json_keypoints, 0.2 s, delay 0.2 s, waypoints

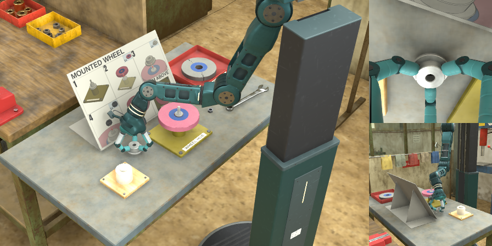R 324 361 13, 0 0 -100, 0 -100 0, 36, tips 0 -27 136, 23 13 136, -22 13 136. Base. Camera -1026 1017 1392, 64 -41 -65, -53 -85 1
{"arm": {"points": [324.4, 361.7, 133.5, 324.4, 389.6, 13.4, 324.4, 333.1, 13.6], "thumb": [0.0, -27.1, 136.0], "index": [23.3, 13.4, 136.2], "middle": [-22.3, 12.9, 135.9]}, "base": [0.0, 0.0, 0.000]}

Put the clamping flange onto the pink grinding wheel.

{"arm": {"points": [324.7, 361.9, 169.6, 324.2, 382.3, 49.5, 324.6, 340.2, 49.7], "thumb": [0.0, -19.0, 132.1], "index": [13.3, 7.4, 130.2], "middle": [-13.3, 7.9, 130.9]}}
